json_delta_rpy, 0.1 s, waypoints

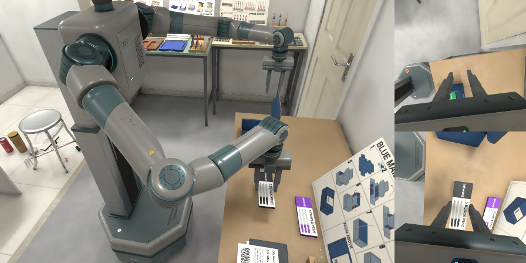R 651 -248 862, 6 0 -100, 100 2 6, 52. L 685 277 956, 0 4 -100, 100 0 0, 44. Base. Camera 540 -838 1590, -16 75 -64, 98 18 -4

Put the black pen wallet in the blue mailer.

{"right": {"position": {"x": -44.2, "y": 73.9, "z": 13.4}, "rotation": {"roll": 0.1, "pitch": 0.6, "yaw": 0.6}, "grip": 0.34}, "left": {"position": {"x": 0.1, "y": 0.5, "z": -0.4}}, "base": {"forward": -0.2, "left": 0.2, "turn_left": 0.0}}
